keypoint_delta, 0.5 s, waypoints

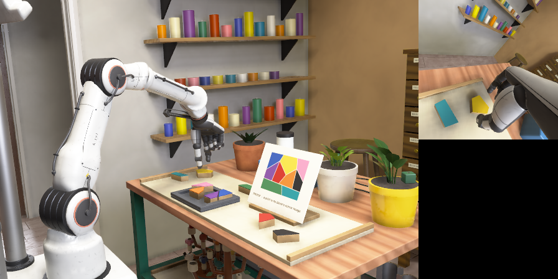R -38 405 1619, 0 100 0, 35 0 94, 46, tips 21 20 176, 22 113 178, 9 62 105, -14 57 94, -31 55 85. Base. Camera 483, -1 20 98, 100 4 0

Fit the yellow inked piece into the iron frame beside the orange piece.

R499507499501499509496499495t500506500i499495500m500500500r500500500l500500500 B500500500
